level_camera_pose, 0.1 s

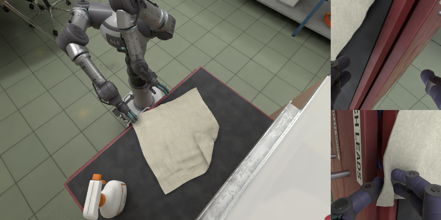R -133 703 282, 46 83 -33, 66 -56 -49, 5, tips 0 -6 96, 8 10 97, -8 11 97. L -16 691 411, 48 85 -21, -78 52 34, 64, tips 0 38 96, 8 -37 97, -8 -37 97. Camera 1609, 1 91 42, 100 -1 0
R467676321546583467566444451005t500500500i500500500m500500500 L496673353548585479422552534064t500500500i500500500m500500500

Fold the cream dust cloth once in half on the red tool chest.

R467675321546583467566444451000t500505500i500496500m500495500
